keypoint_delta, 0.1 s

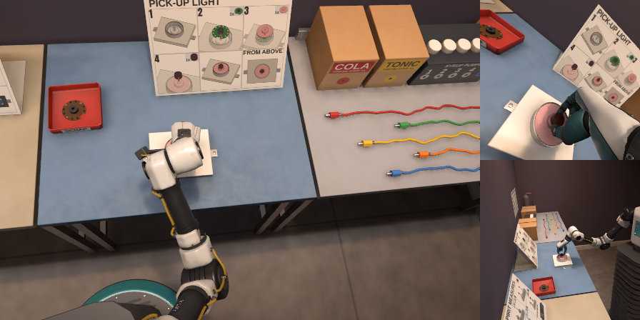R -54 1006 428, -1 100 0, -8 0 100, 11, tips 15 29 124, 15 64 126, 7 45 63, -10 41 57, -22 41 51. Base. Camera 1075, 11 92 36, 99 -12 0

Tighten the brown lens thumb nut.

R499500501492499509511500486t502517495i503481494m500500500r500500500l500501499 B500500500
